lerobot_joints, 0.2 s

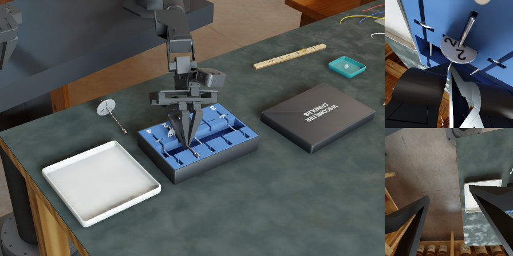R joints 33 12 79 -2 92 35, 406 -251 234, -2 -5 -100, 3 100 -5, 66. L joints 37 60 39 -1 42 32, 629 42 48, 50 -36 -78, 19 93 -31, 2. Camera 1256 -595 744, -56 58 -60, 70 71 3
{"right_j1.pos": 33.3, "right_j2.pos": 11.7, "right_j3.pos": 79.0, "right_j4.pos": -1.7, "right_j5.pos": 92.0, "right_j6.pos": 35.2, "right_grip.pos": 100, "left_j1.pos": 37.1, "left_j2.pos": 60.4, "left_j3.pos": 39.1, "left_j4.pos": -1.0, "left_j5.pos": 42.3, "left_j6.pos": 31.9, "left_grip.pos": 3}

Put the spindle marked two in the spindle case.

{"right_j1.pos": 33.3, "right_j2.pos": 11.7, "right_j3.pos": 79.0, "right_j4.pos": -1.7, "right_j5.pos": 92.0, "right_j6.pos": 35.2, "right_grip.pos": 100, "left_j1.pos": 37.1, "left_j2.pos": 60.7, "left_j3.pos": 39.8, "left_j4.pos": -0.8, "left_j5.pos": 41.0, "left_j6.pos": 31.8, "left_grip.pos": 0}
